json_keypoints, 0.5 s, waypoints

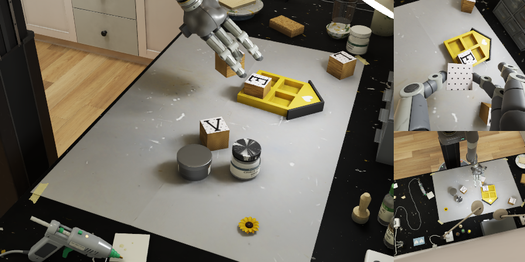R 489 198 144, 47 28 -84, 73 -66 18, 53, tips 0 -39 176, 30 95 176, 0 37 178, -30 96 176. Base. Camera 762 -943 782, -23 76 -61, 95 31 2
{"arm": {"points": [433.2, 164.0, 244.8, 463.0, 222.3, 137.8, 515.8, 174.2, 151.1], "thumb": [0.0, -39.1, 175.7], "index": [30.3, 94.6, 176.2], "middle": [0.0, 36.8, 177.8], "ring": [-30.3, 96.0, 176.2]}, "base": [0.0, 0.0, 0.000]}

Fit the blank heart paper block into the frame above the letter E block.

{"arm": {"points": [503.0, 209.8, 249.3, 564.5, 233.3, 144.9, 579.0, 178.5, 157.2], "thumb": [0.0, -31.2, 174.1], "index": [30.3, 94.5, 176.3], "middle": [0.0, 24.6, 175.3], "ring": [-30.3, 96.5, 175.9]}, "base": [-0.2, 0.0, 0.000]}
